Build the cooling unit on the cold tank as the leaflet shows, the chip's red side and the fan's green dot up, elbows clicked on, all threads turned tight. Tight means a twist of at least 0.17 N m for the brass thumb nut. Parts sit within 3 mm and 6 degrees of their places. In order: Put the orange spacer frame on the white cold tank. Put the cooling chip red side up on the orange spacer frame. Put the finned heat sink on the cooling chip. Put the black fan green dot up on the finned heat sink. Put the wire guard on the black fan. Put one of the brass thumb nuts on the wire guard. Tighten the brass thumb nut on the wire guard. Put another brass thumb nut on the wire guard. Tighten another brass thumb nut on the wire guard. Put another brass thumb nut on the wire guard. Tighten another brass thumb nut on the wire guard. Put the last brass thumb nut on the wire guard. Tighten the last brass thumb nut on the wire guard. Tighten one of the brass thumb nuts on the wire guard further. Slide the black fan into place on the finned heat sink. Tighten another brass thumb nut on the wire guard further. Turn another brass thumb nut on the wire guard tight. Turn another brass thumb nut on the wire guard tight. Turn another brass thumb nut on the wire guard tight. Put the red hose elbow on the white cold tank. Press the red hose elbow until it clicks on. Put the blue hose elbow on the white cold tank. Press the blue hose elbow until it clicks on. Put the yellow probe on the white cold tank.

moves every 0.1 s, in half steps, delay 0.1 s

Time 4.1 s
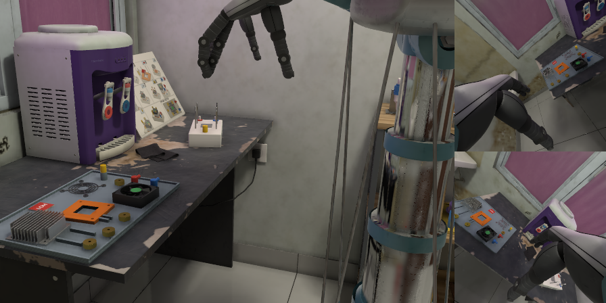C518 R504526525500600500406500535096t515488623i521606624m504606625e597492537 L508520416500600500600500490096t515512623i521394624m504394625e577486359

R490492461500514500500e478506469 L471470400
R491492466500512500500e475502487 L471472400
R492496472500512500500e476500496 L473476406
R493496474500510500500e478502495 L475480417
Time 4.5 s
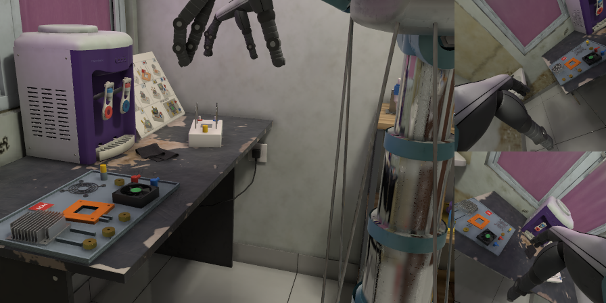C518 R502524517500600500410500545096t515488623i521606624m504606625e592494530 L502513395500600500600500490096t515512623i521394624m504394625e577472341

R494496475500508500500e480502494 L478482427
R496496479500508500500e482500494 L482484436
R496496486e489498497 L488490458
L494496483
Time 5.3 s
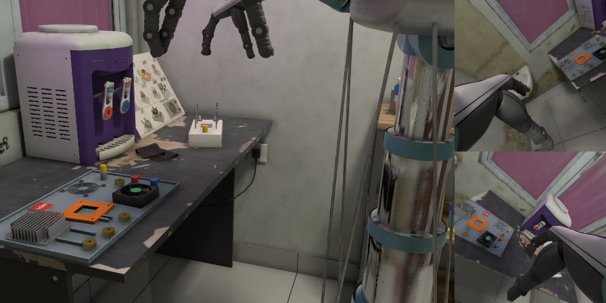C518 R501523512500600500414500550096t515488623i521606624m504606625e587494529 L497509379500600500600500491096t515512623i521394624m504394625e578456330

R500512500e500512500 L500512500e501514502
R501524502e498524501 L500524500e503528501
R501534502e498536501 L501534502e504540502
R500542500e500540500 L500542500e503546505
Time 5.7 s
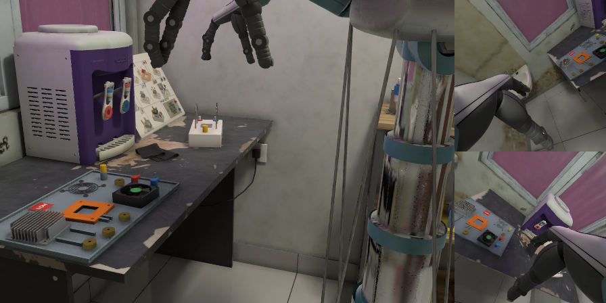C518 R501527512500600500414500550096t515488623i521606624m504606625e587496529 L497513379500600500600500491096t515512623i521394624m504394625e579460330

R499550498e502542499 L500550500e504552507
R500550500e502542499 L500550500e503550505
R500548500e500542500 L500548500e502548503
R500544500e500542500 L500544500e501546502
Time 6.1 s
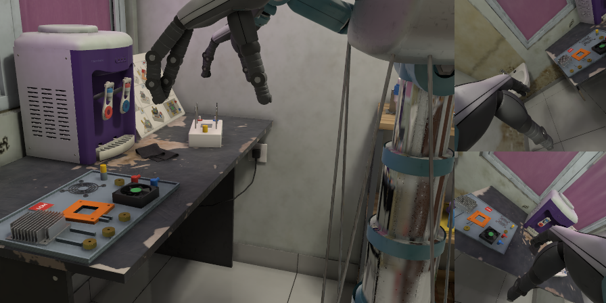C518 R501538512500600500414500550096t515488623i521606624m504606625e588505529 L497524379500600500600500491096t515512623i521394624m504394625e579470332

R500542500e498542501 L500542500e501544502
R500538500e498542501 L500538500e500542500
R500540500e497542499 L500540500e501544502
R500542500e499542498 L500542500e501546502
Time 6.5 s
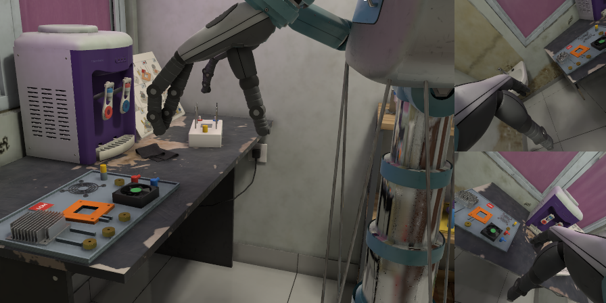C518 R501547512500600500414500550096t515488623i521606624m504606625e588514529 L497533379500600500600500491096t515512623i521394624m504394625e580480332

R500540500e497542499 L500540500e501544502
R500540500e498542501 L500540500e500542500
R500542500e498542501 L500542500e501544502
R500542500e498542501 L500542500e501544502
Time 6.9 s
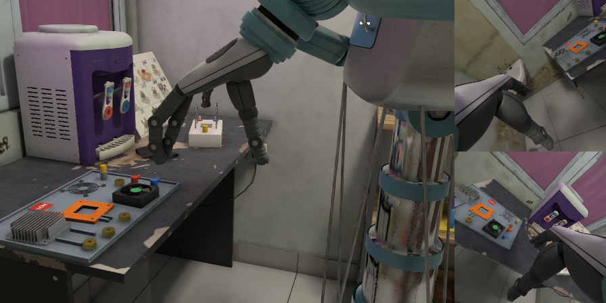C518 R501556512500600500414500550096t515488623i521606624m504606625e587523529 L497542379500600500600500491096t515512623i521394624m504394625e580489332

R500542500e500542500 L500542500e501544502
R500542500e499542498 L500542500e501544502
R500542500e497542499 L500542500e501544502
R500542500e498542501 L500542500e502546503
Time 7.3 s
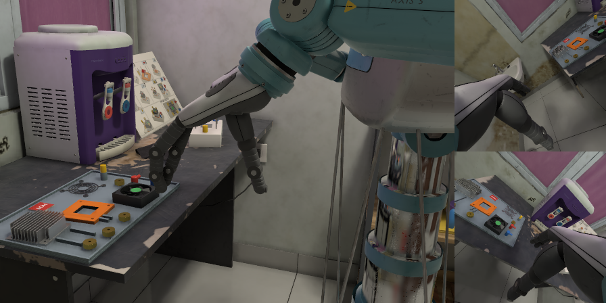C518 R501565512500600500414500550096t515488623i521606624m504606625e587533529 L497551379500600500600500491096t515512623i521394624m504394625e580499333

R500540500e498542501 L500540500e502546503
R500534500e496542500 L500534500e501542502
R500524500e496538500 L500524500e501536502
R500512500e496522500 L500512500e502524503
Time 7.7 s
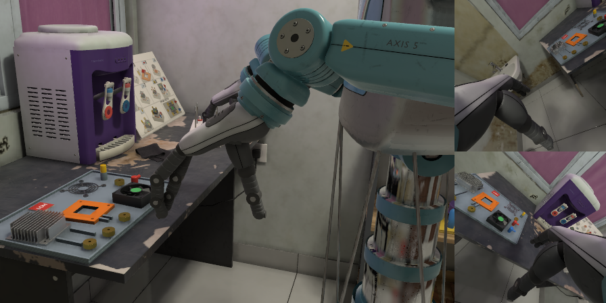C518 R501573512500600500414500550096t515488623i521606624m504606625e587542529 L497559379500600500600500491096t515512623i521394624m504394625e581508333

R500502500 Le502510503
hold
hold
hold
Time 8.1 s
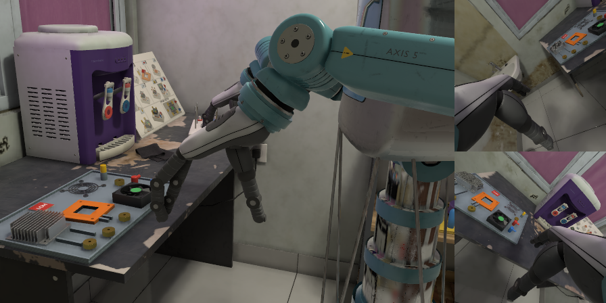C518 R501573512500600500414500550096t515488623i521606624m504606625e587544530 L497560379500600500600500491096t515512623i521394624m504394625e581511333

hold
B502498503
B508493513
B518486527
B527479541
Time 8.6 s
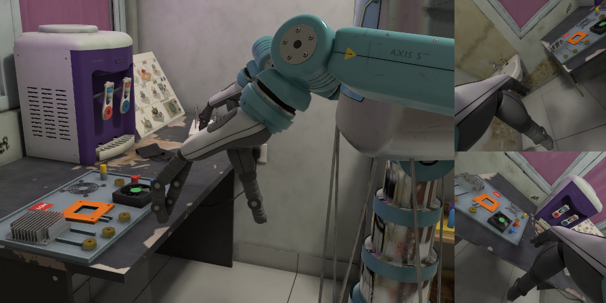C518 R498573511500600500412500548096t515488623i521606624m504606625e584544531 L498560378500600500600500493096t515512623i521394624m504394625e582511335

B535473552
B541468561
B546466567
B548465571
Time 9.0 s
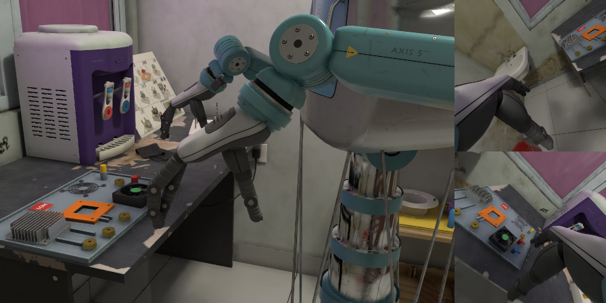C518 R474573508500600500405500532096t515488623i521606624m504606625e559544541 L496560377500600500599500510096t515512623i521394624m504394625e586511347

B548464572
B546465569
B542468563
B537473555
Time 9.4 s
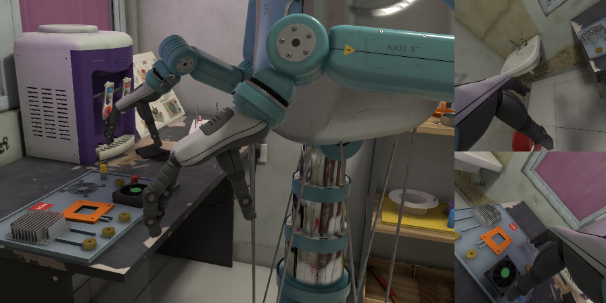C518 R445573498500600500401500511096t515488623i521606624m504606625e520544548 L495560375500600500595500532096t515512623i521394624m504394625e590511365

B529478544
B521484532
B512491518
hold
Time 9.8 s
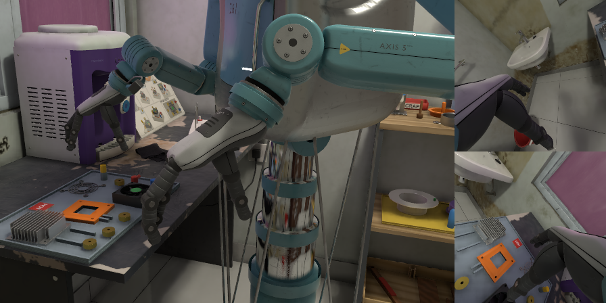C518 R429573489500600500400500499096t515488623i521606624m504606625e495544548 L494560373500600500590500543096t515512623i521394624m504394625e590511377

hold
hold
hold
hold
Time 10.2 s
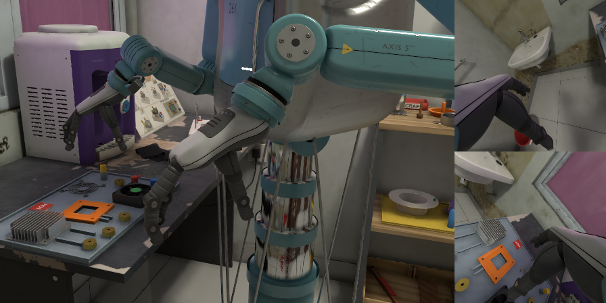C518 R430573489500600500400500498096t515488623i521606624m504606625e493544548 L495560373500600500590500543096t515512623i521394624m504394625e590511377

hold
hold
Re487498510
Re455488530
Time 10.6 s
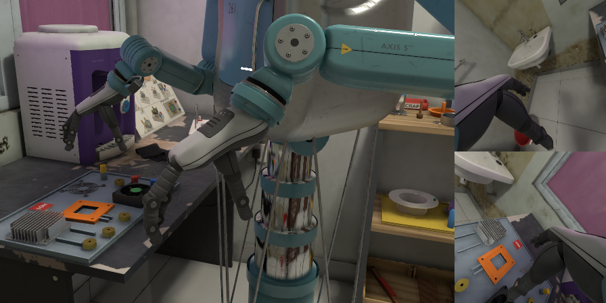C518 R429573489500600500400500498096t515488623i521606624m504606625e493544548 L495560373500600500590500543096t515512623i521394624m504394625e590511377

Re428478547
Re416470547
Re416466540
Re419460533
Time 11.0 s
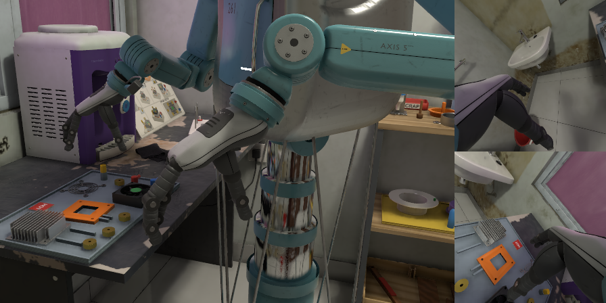C518 R429573489499600500400499498096t515488623i521606624m504606625e480540556 L495560373500600500590500543096t515512623i521394624m504394625e590511377

Re422456527
Re424454518
Re428452514
Re431450507
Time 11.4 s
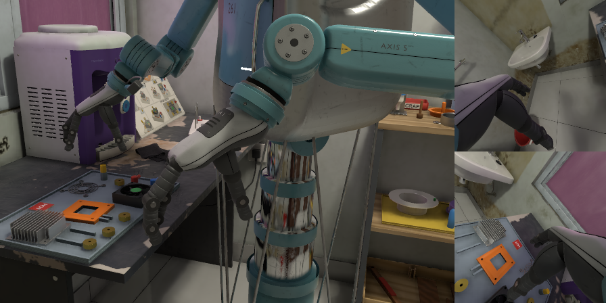C518 R429573489499600500400499498096t515488623i521606624m504606625e464531562 L495560373500600500590500543096t515512623i521394624m504394625e590511377

Re436448502
Re440448497
Re446450493
Re464464494
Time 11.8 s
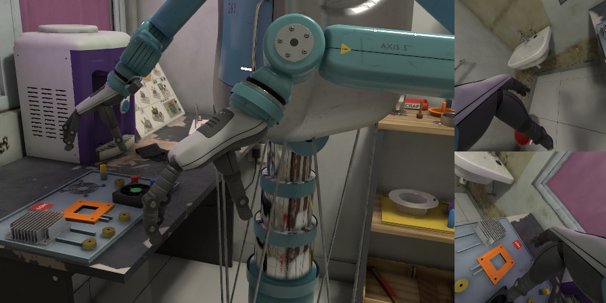C518 R429573489499600500400499498096t515488623i521606624m504606625e450521562 L495560373500600500590500543096t515512623i521394624m504394625e590511377

R498500501
hold
hold
hold
R497512495500502500500
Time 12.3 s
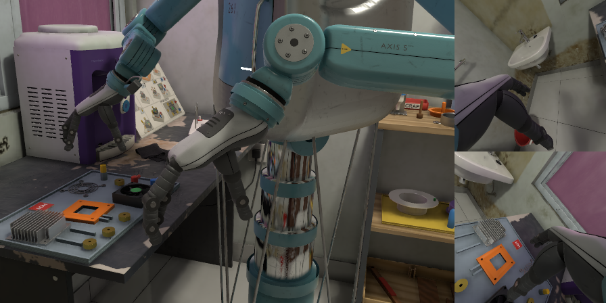C518 R429573489500600500400500498096t515488623i521606624m504606625e445516562 L495560373500600500590500543096t515512623i521394624m504394625e590511377

R493526488500506500500
R488544484500512500500
R487556482500516500500
R487564482500520500500
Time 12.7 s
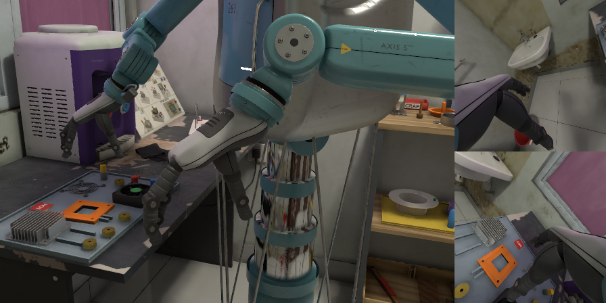C518 R428579487500600500400500503096t515488623i521606624m504606625e446519558 L495560373500600500590500543096t515512623i521394624m504394625e590511377

R485564483500520500500e512526459
R488558484500516500500e510520463
R490550487498514501500e512518467
R494542490498512501500e512516474
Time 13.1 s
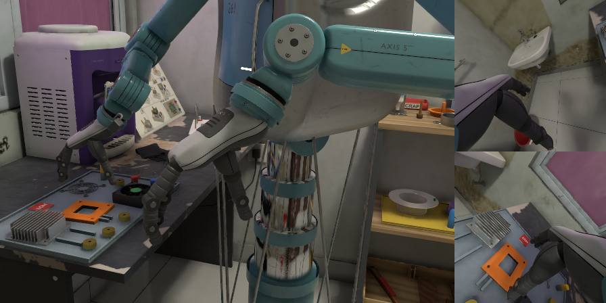C518 R425592483501600501401500517096t515488623i521606624m504606625e449525550 L495560373500600500590500543096t515512623i521394624m504394625e590511377

R496532493500508500500
R498518497500504500500
hold
hold
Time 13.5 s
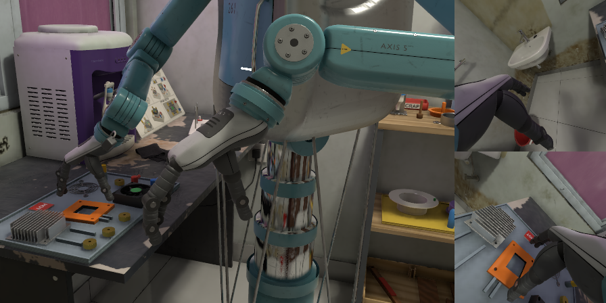C518 R424599481501600500403501523096t515488623i521606624m504606625e451527545 L495560373500600500590500543096t515512623i521394624m504394625e590511377

hold
hold
R500514500
R500528500
R499532498
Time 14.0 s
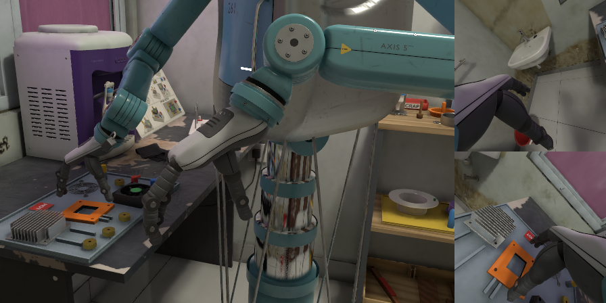C518 R424600482500600500403500523096t515488623i521606624m504606625e452528545 L495560373500600500590500543096t515512623i521394624m504394625e590511377

R499530498
R500524500
R500516500
R500508500
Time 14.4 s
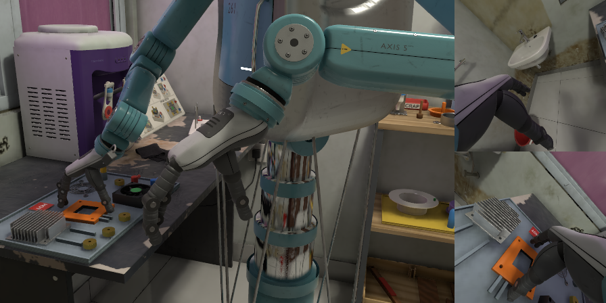C518 R423607481500600500403500523096t515488623i521606624m504606625e454529543 L495560373500600500590500543096t515512623i521394624m504394625e590511377

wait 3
Rt500502501i500498501m500497500
R500502500t500505501i500495501m500495500
Rt500504501m500495500
R502502499500500500500t500506500i500494500m500494500
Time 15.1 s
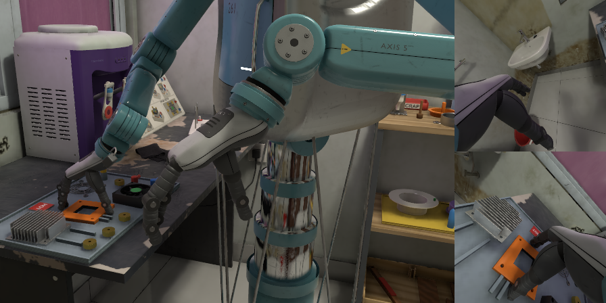C518 R423608481500600500403500523096t515490624i521603625m504605625e454530543 L495560373500600500590500543096t515512623i521394624m504394625e590511377

Rt500506500i500495500m500494500
Rt500506500i500495500m500494500
R500500500t500500501i500500501m500494500
Rt500500501m500493501
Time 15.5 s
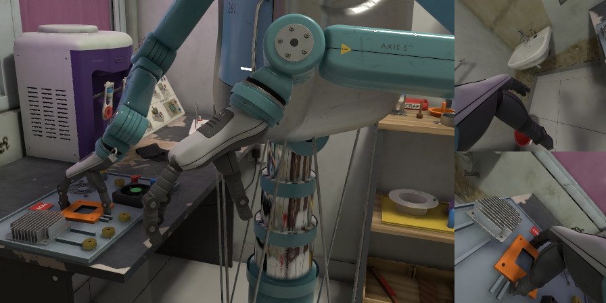C518 R423608481500600500403500523089t515495624i521599625m504600625e454530542 L495560373500600500590500543096t515512623i521394624m504394625e590511377

Rt500506501i500496501m500499501
Rt500515501i500492501m500498501
Rt500520501i500489500m500496500
Rt500521501i500488501m500494500
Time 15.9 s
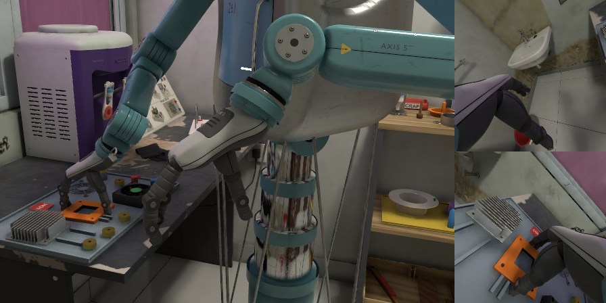C518 R424607481500600500403500523088t515495624i521598626m504598625e454530542 L495560373500600500590500543096t515512623i521394624m504394625e590511377

Ri499487501
hold
hold
R500494500
R500486500
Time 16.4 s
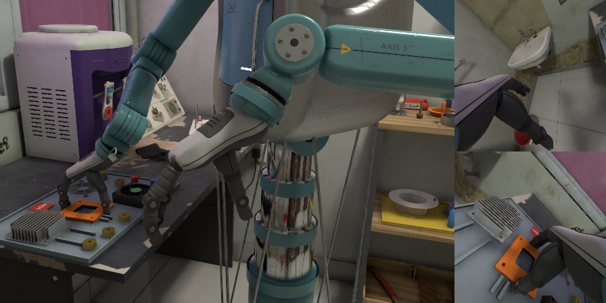C518 R424607481500600500403500523087t515496624i521598625m504598625e454530542 L495560373500600500590500543096t515512623i521394624m504394625e590511377

R498478501
R498476501500502500500
R496466505500504500500
R493456511500508500500e484484517
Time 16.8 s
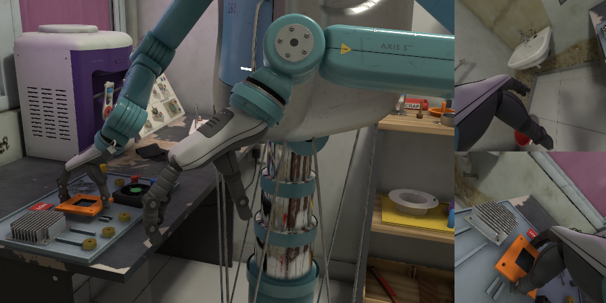C518 R423603482500600500403500524087t515496624i521598625m504598625e453529544 L495560373500600500590500543096t515512623i521394624m504394625e590511377

R484446527500514500500e479478527
R474440542500518500500
R468442555500520500500
R463448563500522500500
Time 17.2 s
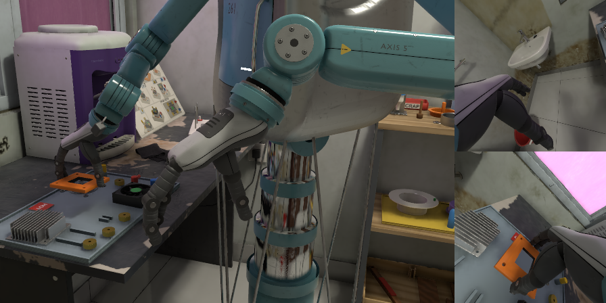C518 R419591488500600500406500534087t515496624i521598625m504598625e450525550 L495560373500600500590500543096t515512623i521394624m504394625e590511377

R463460563500520500500
R466472559502518499500
R472486553502516499500e494478532
R476494545500512500500
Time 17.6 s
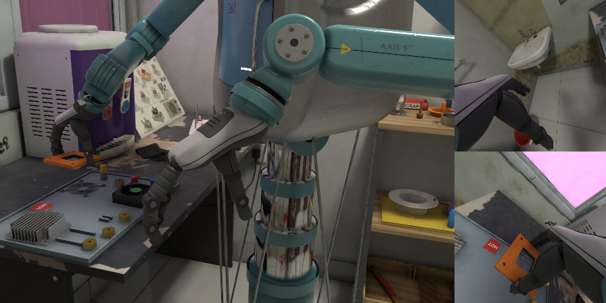C518 R412583502500600500412500548087t515496624i521598625m504598625e448520559 L495560373500600500590500543096t515512623i521394624m504394625e590511377

R484498527500508500500
hold
hold
hold
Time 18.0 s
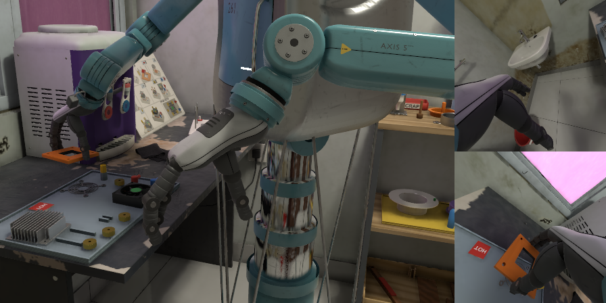C518 R409583506500600500414500552087t515496624i521598625m504598625e447518563 L495560373500600500590500543096t515512623i521394624m504394625e590511377

hold
Re519520500
Re538540497
Re549548496
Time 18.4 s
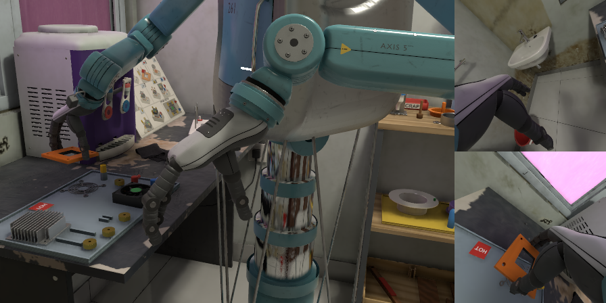C518 R409583506500600500414501552087t515496624i521598625m504598625e449519562 L495560373500600500590500543096t515512623i521394624m504394625e590511377

Rt501519501i500486501e551548492
Re554546485
Re557546479
Re559544473
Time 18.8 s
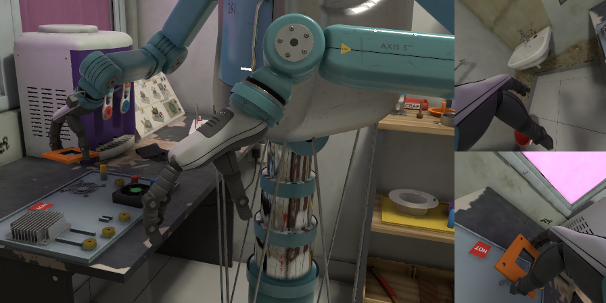C518 R409583506501600500414501552087t515496624i521597625m504598625e459529561 L495560373500600500590500543096t515512623i521394624m504394625e590511377

Re560542468
R501500497e561538462
Re560534456
Re561532450
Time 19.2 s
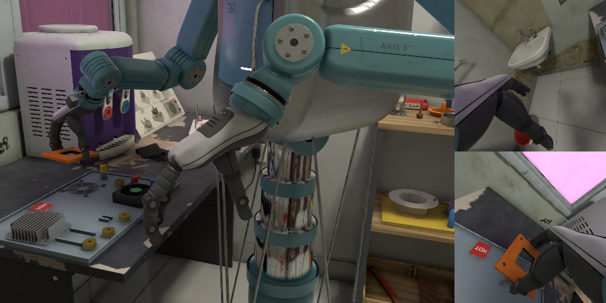C518 R409583506501600500414501552087t515496624i521597625m504598625e472538554 L495560373500600500590500543096t515512623i521394624m504394625e590511377

R500500500e551524457
Re527510476
R500500500
hold
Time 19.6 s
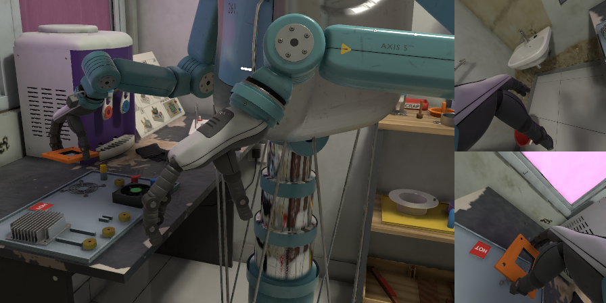C518 R409583506500600500414500552087t515496624i521597625m504598625e482543545 L495560373500600500590500543096t515512623i521394624m504394625e590511377

hold
R504490526501502502500
R509482553500506500500
R517480577500514500500
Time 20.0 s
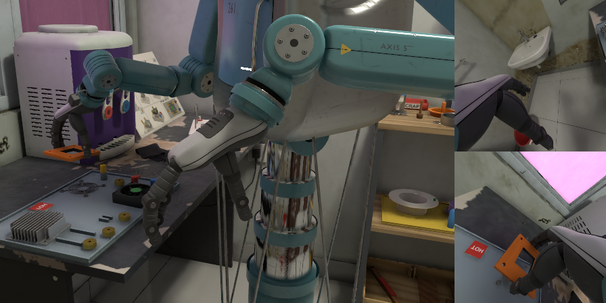C518 R410582510500600500415500553087t515496624i521597625m504598625e482543547 L495560373500600500590500543096t515512623i521394624m504394625e590511377

R521480591500522500500
R526482599500526500500
R531482603500526500500
R535484603500526500500
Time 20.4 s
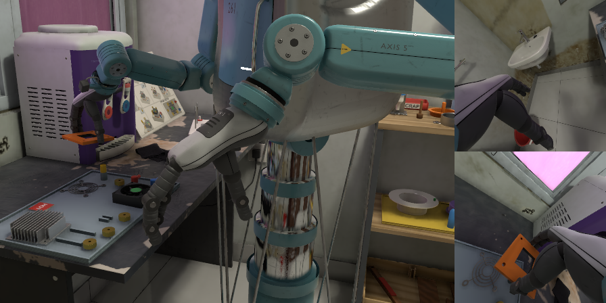C518 R414577529500600500425500566087t515496624i521597625m504598625e489542557 L495560373500600500590500543096t515512623i521394624m504394625e590511377

R537484602502528499500e542486552
R539486601502528499500
R539486601502526499500
R543488600500526500500
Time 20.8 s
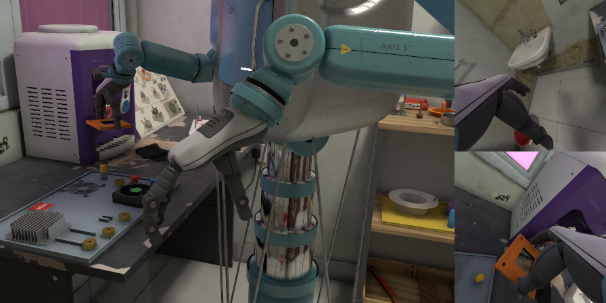C518 R422574551500600500439500579087t515496624i521597625m504598625e499539568 L495560373500600500590500543096t515512623i521394624m504394625e590511377

R545488599501528502500
R548490597502528499500
R550490596502528499500e552476527
R553490597502526499500
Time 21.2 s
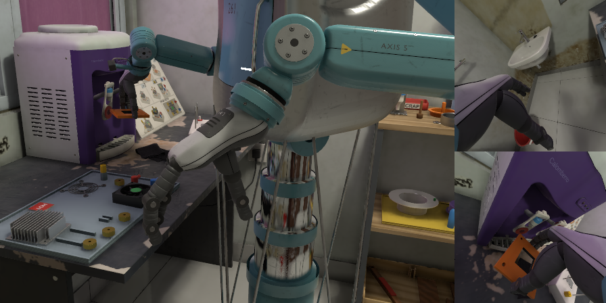C518 R432572573500600500456500590087t515496624i521597625m504598625e511535574 L495560373500600500590500543096t515512623i521394624m504394625e590511377

R554492596502526499500
R557494592500526500500
R558494591501528502500e551476506
R563494590503528501500e546474507
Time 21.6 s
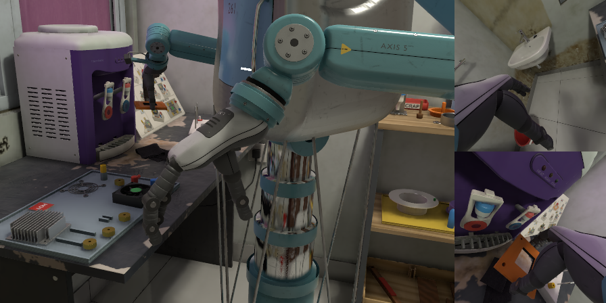C518 R444570593500600499475501597087t515496624i521597625m504598625e522530578 L495560373500600500590500543096t515512623i521394624m504394625e590511377

R565496589502526499500e544476503
R565498587500526500500e539480499
R567500586500524500500e538478497
R570502583502516499500e541474498
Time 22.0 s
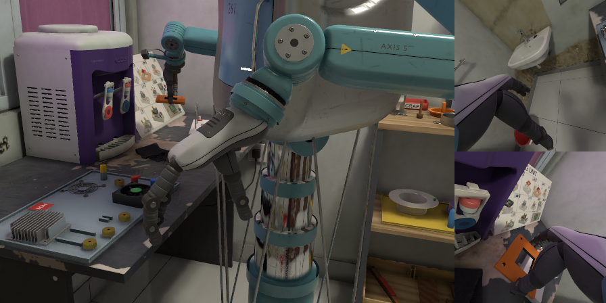C518 R458569612499600500495500600087t515496624i521597625m504598625e532524579 L495560373500600500590500543096t515512623i521394624m504394625e590511377

R571504581502508499500e545468500
R570506572e544468499
R563506564e538470497
R556510552e530476495
